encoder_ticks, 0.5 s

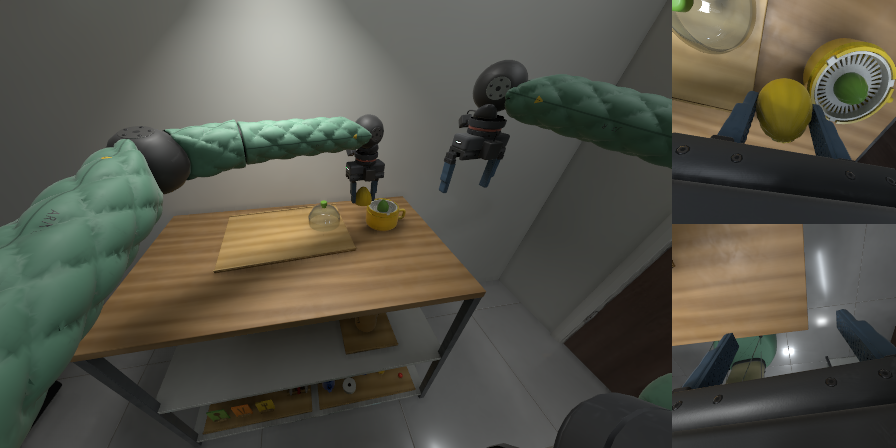R joints 135 80 -114 122 -73 103 -137, 563 -473 248, 0 0 -100, 0 -100 0, 110. L joints 100 -1 -94 76 -79 89 -103, 763 -285 133, -1 0 -100, 1 -100 0, 56. Torso joints 461. Camera 146 -30 488, 79 -21 -57, -26 -97 0
3581,2955,750,3438,1215,3217,485,110,3189,2037,979,2910,1150,3055,872,56,461

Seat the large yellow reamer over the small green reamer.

3581,2953,750,3438,1216,3217,487,110,3175,1921,977,2751,1138,3055,830,47,461
